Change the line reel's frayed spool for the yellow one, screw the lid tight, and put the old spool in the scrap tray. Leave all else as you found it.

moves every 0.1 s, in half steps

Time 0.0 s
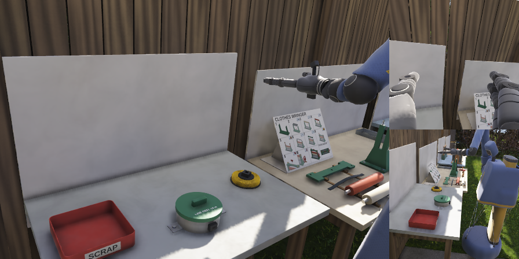C520 R596556556463507593593497537152t500408677i515590678m485590678e692466489

R500498496
B500503502
B499512508
B497524517
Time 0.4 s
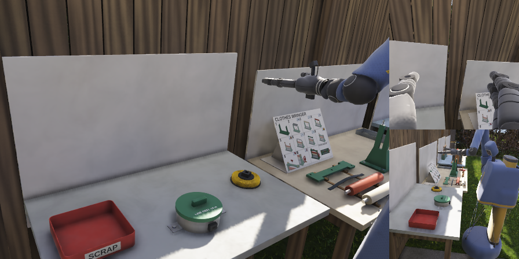C520 R593557553462508592592497539152t500408677i515590678m485590678e690466488

B495536525
B493546531
R498496494 B492554537
B491561542
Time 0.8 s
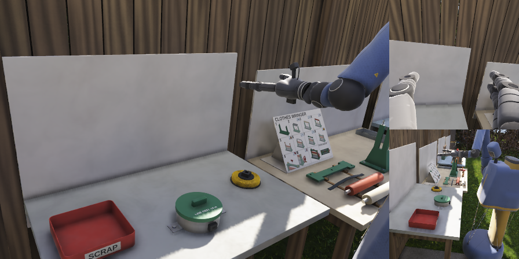C520 R564556529453507588588497548152t500408677i515590678m485590678e670466475

B491564544
B490566545
B490565545
B491561542
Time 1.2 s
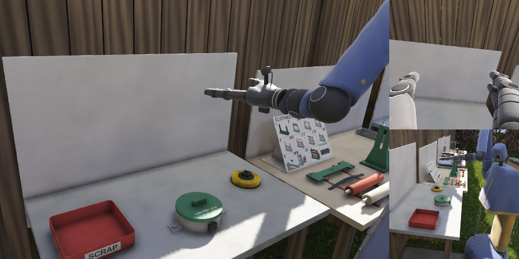C520 R531556493442507581581497559152t500408677i515590678m485590678e644466455

B492555538
B494547533
B495537526
B497526517
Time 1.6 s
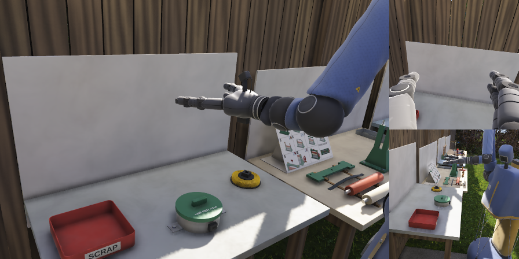C520 R511556467435507576576496565152t500408677i515590678m485590678e625466437

B498514509
hold
hold
hold
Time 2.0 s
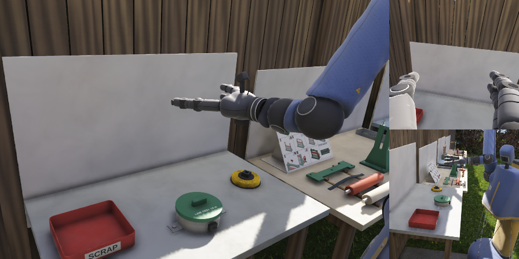C520 R510556465434508575575497566152t500408677i515590678m485590678e622466434

hold
hold
E497500
E479500
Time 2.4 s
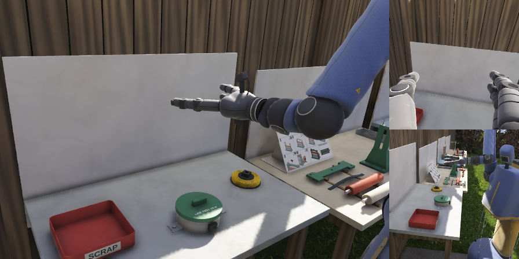C520 R509556464434507575575497566152t500408677i515590678m485590678e622466434

E449500
E414500
E389500
E380500
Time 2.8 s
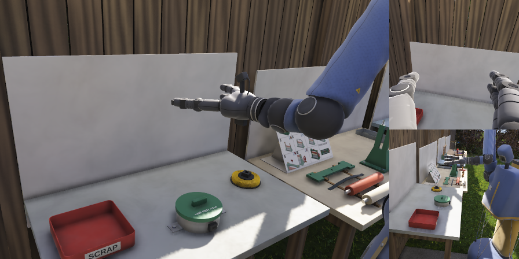C520 R510556464434507575575497566152t500408677i515590678m485590678e623466434

E390500
E418500
hold
hold
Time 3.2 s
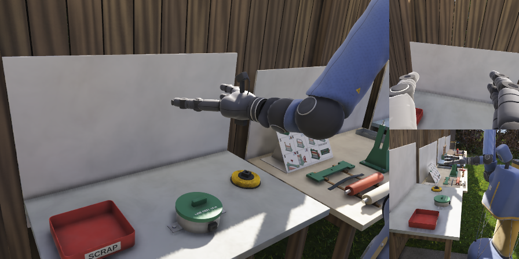C520 R510556464434507575575497566152t500408677i515590678m485590678e623466434

hold
hold
hold
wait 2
R499504499496500501500t500507500i500493500m500493500e504500499
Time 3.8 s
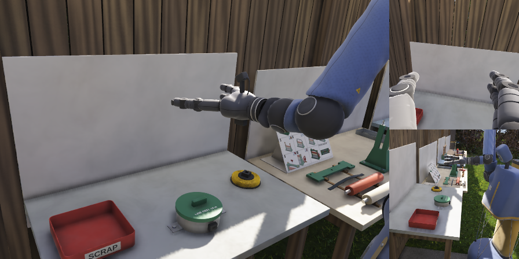C520 R510556464434507575575497566152t500408677i515590678m485590678e623466434

R499512501490502501500t500512500i500488500m500488500e508498500
R497522503480502503500t500511500i500489500m500489500e508500523
R493534507470502504500t500509499i500490499m500490499e505504554
R490548513457506505500t500507499i500489499m500489499e502510579
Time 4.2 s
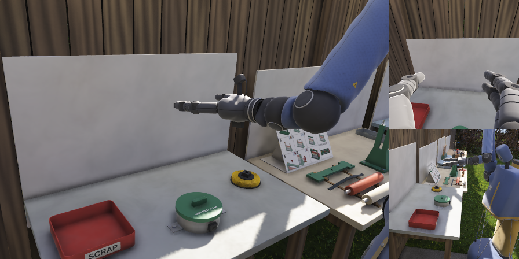C520 R508563466435519574576510564130t500422677i515575678m485575678e624466438

R488558514452508505500t500506500i500489500m500489500e501516593
R488562514449512505500t500506500i500488500m500488500e498522599
R490562513448514506500t500507500i500487500m500487500e498526599
R493558510448516506500t500508500i500488500m500488500e498528596
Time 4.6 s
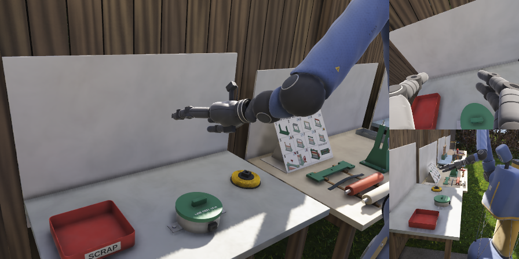C520 R506577470441543568580536547107t500431677i515560678m485560678e623470456

R494558508448518503500t500508500i500488500m500488500e497530595
R496556507450520501500t500509500i500488500m500488500e494534589
R497556506450522501500t500509500i500488500m500488500e493536585
R499554504453526501500t500509500i500488500m500488500e492538580
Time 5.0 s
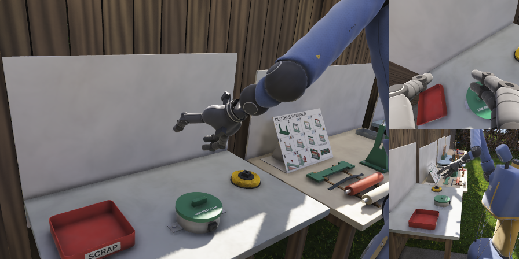C520 R505591472450565557585550518083t500441677i515546678m485546678e622476474

R500552503453528498500t500510500i500488500m500488500e490540576
R500550500455530496500t500510500i500488500m500488500e490540573
R501546499455532496500t500511500i500495500m500495500e489540572
R504546499458532496500t500512500i500495500m500495500e488542568
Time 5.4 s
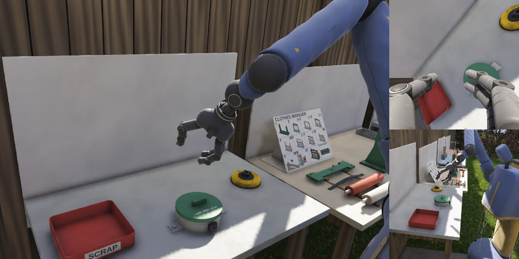C520 R506602472463582543586548482059t500453677i515535678m485535678e619484488

R504544499461534494500t500512500i500496500m500496500
R506542497461536491500t500512500
R504538496462536489500t500505499i500494499m500494499
R506536494463538488500t500503500i500499500m500499500
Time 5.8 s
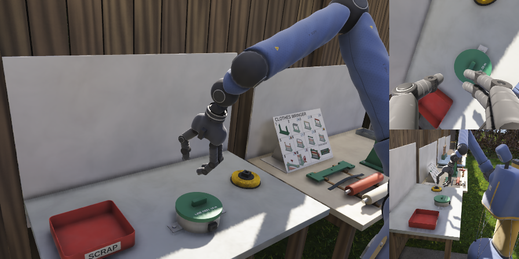C520 R507612472478594526579533448043t500465676i515530678m485530678e616493500

R507534493465540487500t500505499i500496499m500496499e481544546
R507532493468540484500t500512497i500492498m500492498
R507530493469538483500t500501500i500502500m500502500
R507534493475534483500t500498501i500504501m500504501
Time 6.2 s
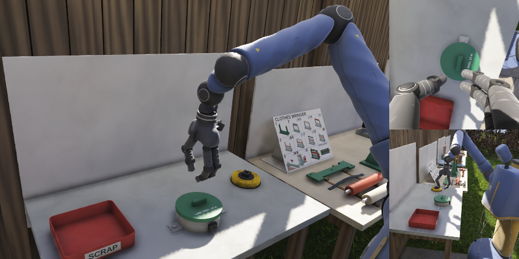C520 R509619470494600507562509422034t500471675i515527677m485527677e611502509

R507538496480526486500
R504534496489514491500
R501526496496506496500
R501512496
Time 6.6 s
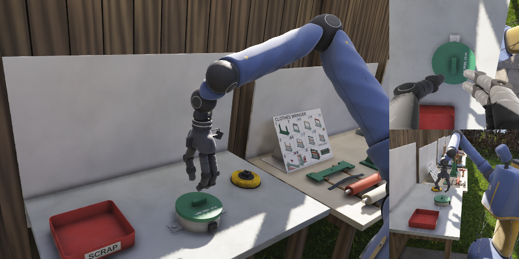C520 R510626470501600500554500416040t500468676i515531678m485531678e607508514

R500504497
hold
hold
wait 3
R500496494
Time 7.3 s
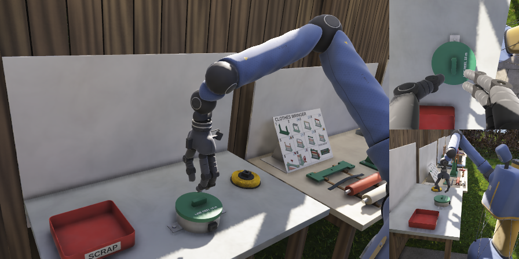C520 R510627470500600500554500416041t500468676i515531678m485531678e606509514

R502494493
hold
hold
R500498497
R500500497
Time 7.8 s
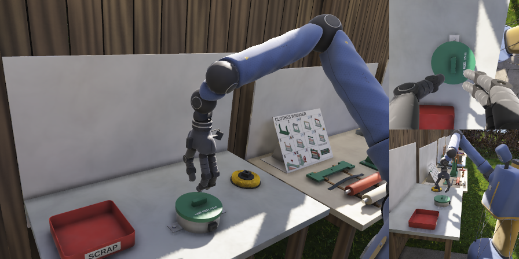C520 R510626469500600500554500416041t500468676i515531678m485531678e607509514

R501508499e500502503
R506520503
R510540507501498501500
R514556512501496501500
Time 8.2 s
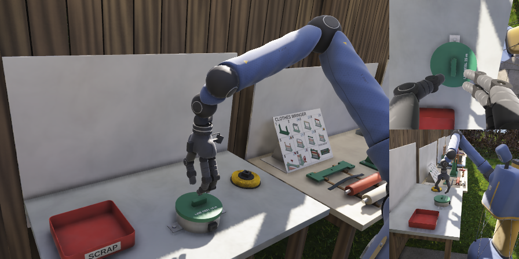C520 R511631470500600500555500416041t500468676i515531678m485531678e606510516

R511556509
R506548503t500503500i500497500m500497500e491526520
R503538497t500505500i500495500m500495500e490520513
R501526496e491516511
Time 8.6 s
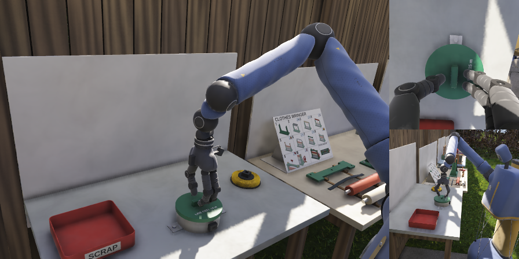C520 R513643472500600500556500417036t500470676i515529678m485529678e604516519

R500512497t500505500i500495500m500495500e496512510
Rt500505500i500495500m500495500e500506506
Rt500505500i500495500m500495500
Rt500505500i500495500m500495500
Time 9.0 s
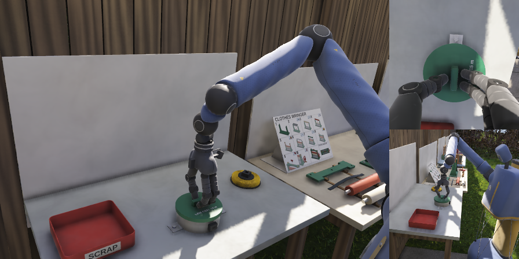C520 R513644472500600500556500417024t500476676i515523678m485523678e603517520

R500498497500500500500t500505500i500495500m500495500
Rt500505500i500495500m500495500
Rt500505500i500495500m500495500
Rt500505500i500495500m500495500
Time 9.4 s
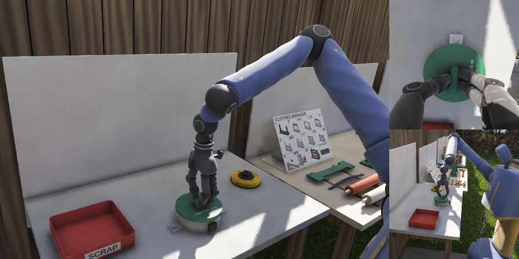C520 R513644472500600500556500417013t500482677i515518678m485518678e603517520

Rt500503499i500498499m500498499
Rt500512495i500491496m500491496
Rt500521490i500484493m500484493
Rt500525487i500481491m500481491
R501496496500496500500i500481492m500480492
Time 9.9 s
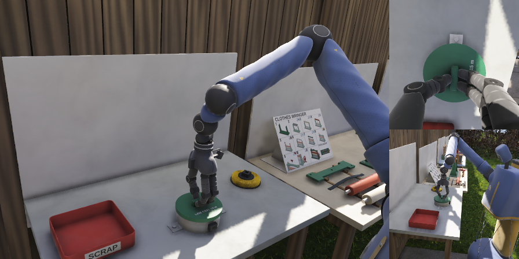C520 R513645472500600500556500417010t500484676i515516677m485516677e603517520

R500496497500476500500i500481492
R500496497500452500500e502490493
R499496496500428500500i500480492m500482493
R499496496501410501500e500482486
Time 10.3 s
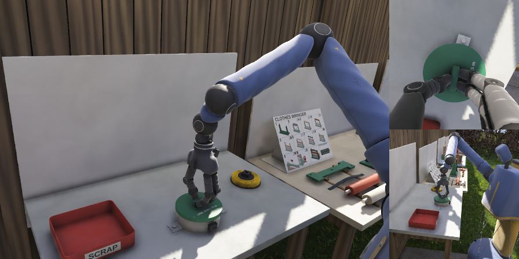C520 R513645472500600500579500438010t500484676i515517678m485515677e603515519

R500496497501402501500
R500496497501400501500e503482483
R500496497500402500500
R500496497500402500500e502480482
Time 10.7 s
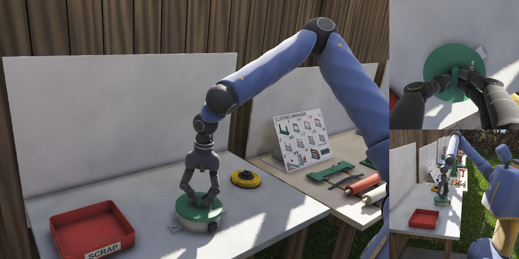C520 R513644472500600500600500505010t500484676i515517678m485515678e604511515

R500496497501402501500
R500496497501402501500
R500494497501402501500e503482480
R500494497501402501500
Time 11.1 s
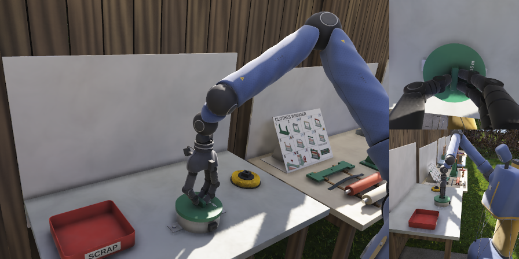C520 R513644472500600500572500569010t500484676i515517678m485516678e604506510

R500494497501400501500e502480479
R500494497500400500500
R500494497500402500500e502480479
R500494497500402500500
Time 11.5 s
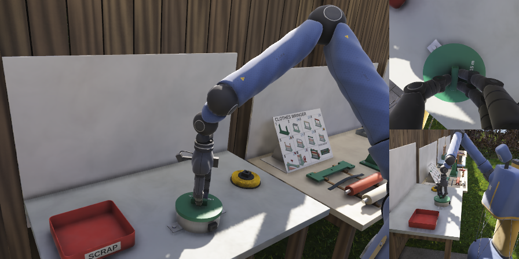C520 R513644472500600500508500600010t500484676i515517678m485515678e604501505

R500494497501402501500
R499494499500404500500e502484479
R499494499500414500500e501504504
R500492497500430500500e503514517
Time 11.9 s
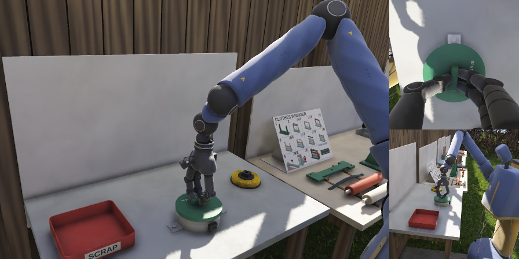C520 R513644472500600501443500582010t500484676i515516678m485516678e604499502

R500494497500456500500
R500494497
hold
hold
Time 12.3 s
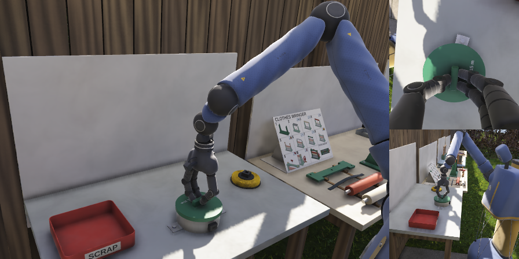C520 R513644472500600501428500569010t500484676i515516678m485516678e604499502

R500496497t500515494i500488496m500489496
Rt500503499i500498499m500498499
Rt500499500i500501500m500501500
R500496497t500498500i500502500m500502500
R500482497t500497500i500503500m500503500
R499468496500506500500t500494500i500506500m500507500
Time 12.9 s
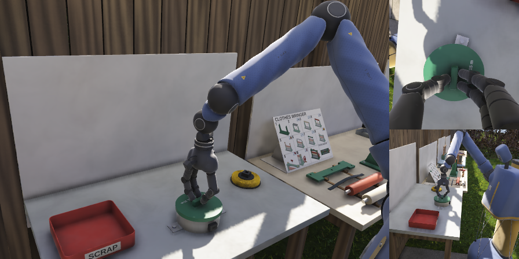C520 R513642472500600500428500570017t500480677i515519678m485519678e605499502

R500466497500540500500t500485500i500512500m500513500
R500476497500578500500t500488500i500511500e508524534
R501488499500598500500e502534542
R500496497500602500500t500498500e498530535
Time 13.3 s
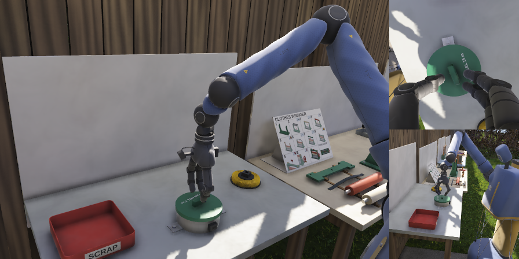C520 R513638472500600500477500597041t500467677i515531678m485530678e607502507

R499498496500602500500
R499496496500600500500e497524525
R500498497500602500500
R501496499500602500500e498522524
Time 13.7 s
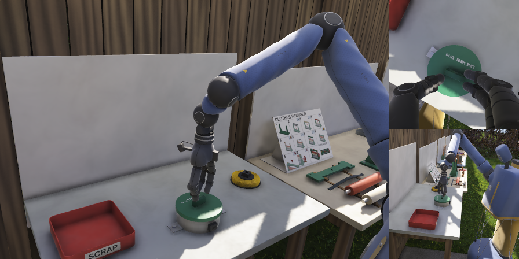C520 R513638472500600500549500587041t500467677i515531678m485531678e607507512

R501498499500600500500
R500498497500598500500e497522520
R500498497500598500500
R500498497500598500500e497522520
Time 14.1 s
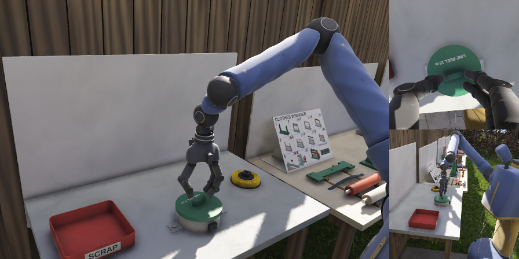C520 R513638472500600500595500533041t500467677i515531678m485531678e606511516

R500498497500598500500
R500498497500598500500e495522518
R501498496500596500500
R501498496500596500500e497520517
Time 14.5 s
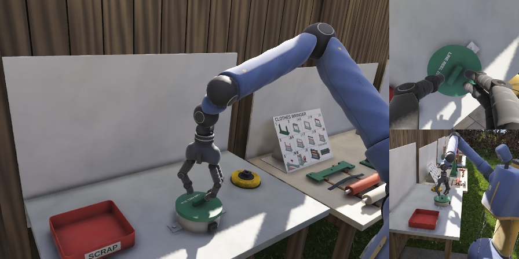C520 R513638472500600500593500462041t500467677i515531678m485531678e606515520

R500496497500598500500
R500498497500598500500
R500498497500598500500e496522515
R500498497500596500500
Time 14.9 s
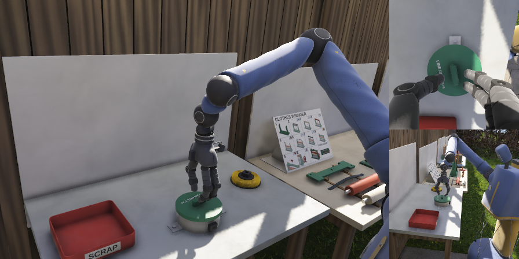C520 R513638472500600500545500411041t500467677i515531678m485531678e605519523

R501496496500596500500e497518514
R500498497500598500500
R500498497500598500500e497520514
R500498497500596500500
